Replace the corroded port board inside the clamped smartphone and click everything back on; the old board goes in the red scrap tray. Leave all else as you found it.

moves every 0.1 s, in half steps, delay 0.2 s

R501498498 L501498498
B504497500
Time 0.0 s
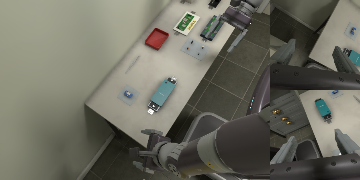C565 R572662372447566447435508575094e609555393 L495671275454586524527487595094e548557264

B514491500
B523486500
B524486500
B514491500
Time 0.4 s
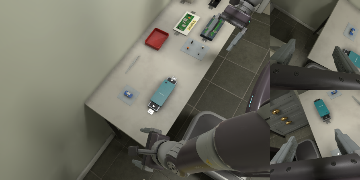C565 R570661376447566448435507575094e606555399 L493671279454585525527487595094e545557269

hold
hold
L508496486
hold
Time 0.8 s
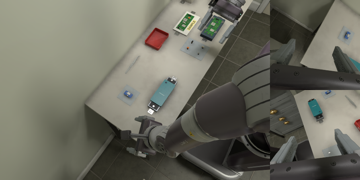C565 R568662381447566447434508575094e605554402 L491671285454586524527488595094e544557273

hold
hold
hold
hold
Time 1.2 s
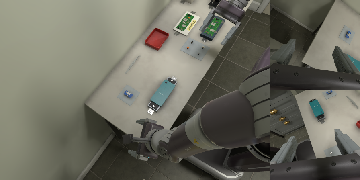C565 R567662381447566447435508575094e605555402 L490671285455586524527488595094e543557273

R495504493502502501500 L508500509502510501500
R483512492502504501494 L513504523503520502500
R463526489503506500500 L516508535506528505500
R448538482504508501493 L520508539506534505500
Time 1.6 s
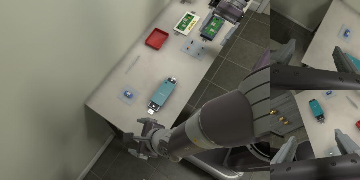C565 R566663380446566448436507576089e603556402 L492672287456585528534487593094e543558273

R436546475506512502500 L520508539506536505500
R430550475508514503495 L522508540506536505500
R435548476508514503500 L522508540508536506500
R442542480506512505500 L522506540508536506500
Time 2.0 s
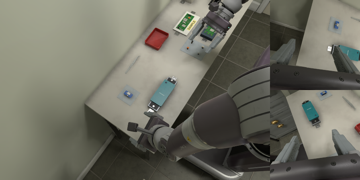C565 R552673375442568455441504581077e590564399 L496674295462582542557485581094e540560273

R458530485505510504500 L523506539508536503500
R476518491 L525508540508536503500
R490506497 L525508540506536505500
R498500499502502501500 L525506540508536506500
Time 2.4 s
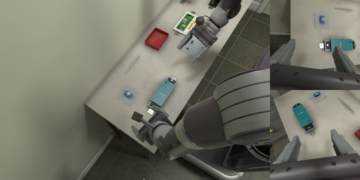C565 R543680372438568460446500584077e581571394 L500676304472578556577483562094e536563273

L525506540508534506500
L523506539506534505500
L523506539506536505500
L524506537506536505500
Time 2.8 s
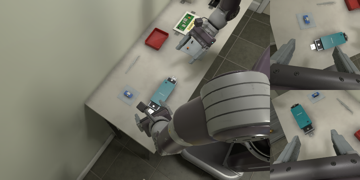C565 R542680372438568462447500585077e580571393 L505677313485575565591484539094e532567275

L527508537506536505500
L524508537506534505500
L524508537508534506500
L524506537508536506500
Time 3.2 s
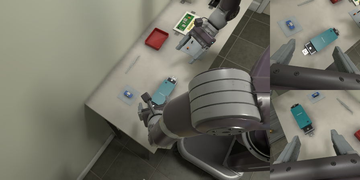C565 R542680372438568462447500585077e580571393 L510679321500571570598487513094e528571279

L526506535506536505500
L524508534506534505500
L524512534506534505500
L524516534506536505500
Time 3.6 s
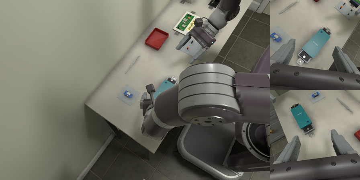C565 R542680372438568462447500585077e580571393 L514681329516568571599491486094e525576284

L522520533506536505500
L521526532506534505500
L518532532508534506500
L516538531506534505500
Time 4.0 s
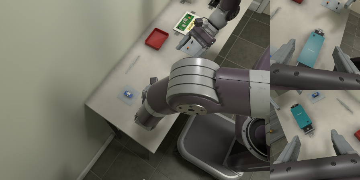C565 R542680372438568462447500585077e580571393 L519686336533566568592495460094e522582291

L513534523505528504500
L509526515505518504500
L505514507503508502500
hold
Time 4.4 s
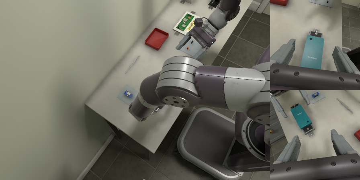C565 R542680372438568461447500585077e580571393 L521694341545564562581500442094e519592297

hold
hold
hold
L503498500
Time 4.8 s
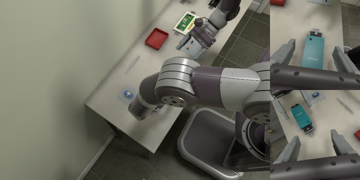C565 R542680372438568461447500585077e580571393 L522694342545564562581500442094e519592297

hold
R503498500
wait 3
L500506497500500500488
L500514497499500502478
L501520496
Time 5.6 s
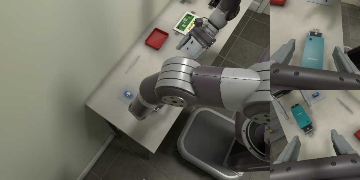C565 R542680372438568461447500585077e581571394 L522695341545564562581500442082e518593297

L501522496
L500518497
L501512498
L501506498
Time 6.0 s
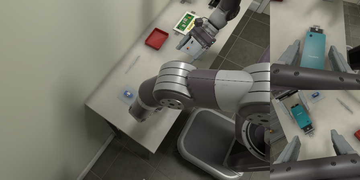C565 R542680372438568461447500585077e581571394 L521699341545565562581500441072e518597297

hold
hold
L502498501500500500460
L502498501500500500460
L501498498500500500460
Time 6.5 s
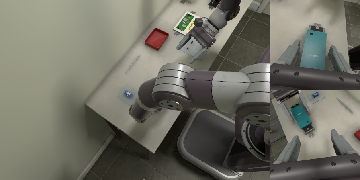C565 R542680372438568461447500585077e581571394 L521700341544565562581500442072e517597297

L500498500500500500490
L500498500500500500490
L500498500500500500490
hold
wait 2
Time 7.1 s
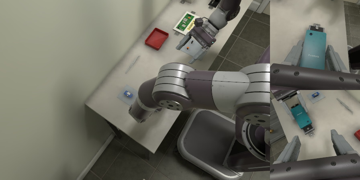C565 R542680372438568461447500585077e581571394 L521700341545565562581500441057e517598297

hold
L500490500
L498480499
L498466493
R502498497 L497462485500498500500
R496500489500496500500 L486458469500492500500
R487502477500492500500 L474458452500486500500
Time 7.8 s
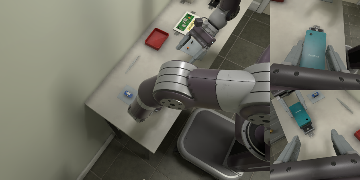C565 R542680372438568461447500585077e580571393 L520695339544565562581500442057e518592296

R474506459499486502500 L467472441500476500500
R460510441498480503500 L463486437500468500500
R453514427498476503500 L461492436501464498500
R448516421498472503500 L461494436500464500500
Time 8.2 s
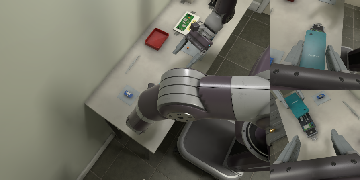C565 R537682364441567455439500579077e575574388 L513689328533565569590500457057e518586285

R446518417496472502500 L461494436500464500500
R445518418496474502500 L462492435500464500500
R446522419498478503500 L461492436499464502500
R449526422498482503500 L463492440499466502500
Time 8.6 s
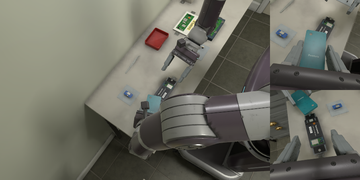C565 R525686346451566443424501565077e565580376 L505687314513564576598500482057e519585272

R453530430 L473494453498474499500
R460530441499496502500 L482496468500482500500
R471522459 L492496484
R483512476
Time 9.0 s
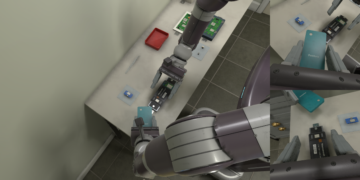C565 R514693331456564438419501558077e559589365 L498687303498564577600500502057e521584264

R495504491
R500500497 L503498502
hold
hold
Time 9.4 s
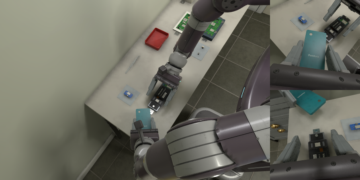C565 R511695327456564438419501558077e558591363 L498686303497564577600500503057e521584263

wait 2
L503496502
R503498502 L506496502
L504496501
hold
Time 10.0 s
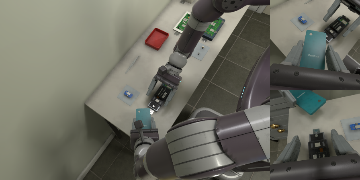C565 R511695328455564438419501558077e558591363 L498686303497564577600500503057e522583263

hold
hold
R502506501502500501490
R502514501502500501483
R502520501
